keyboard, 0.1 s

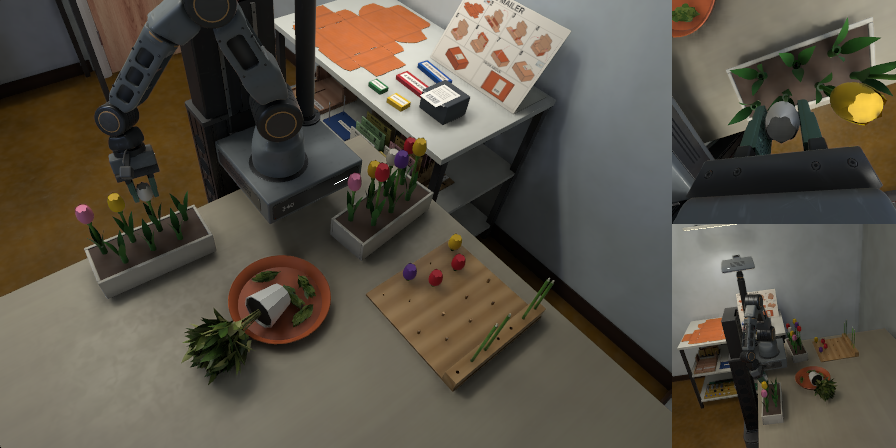R -414 856 790, 16 93 -33, -90 0 -44, 34. Base. Camera 1058, 4 77 64, 100 -5 0

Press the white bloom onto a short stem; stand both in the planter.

> z13
